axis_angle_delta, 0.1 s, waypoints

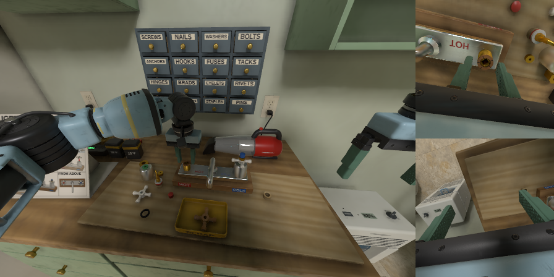R 425 -302 244, -1 0 -100, 0 100 0, 110. L 573 141 107, 0 1 -100, 1 100 1, 41. Base. Head 7 32. Camera 189 11 454, 84 11 -54, 12 -99 0

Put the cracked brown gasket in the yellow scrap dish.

right position: 0.0 0.0 0.0; rotation: -0.35 -0.56 -0.75 0.8
left position: 0.0 0.0 -0.6; rotation: -0.20 0.49 0.85 0.3
base: 0.0 0.0 0.0
head: 0.6 -0.7
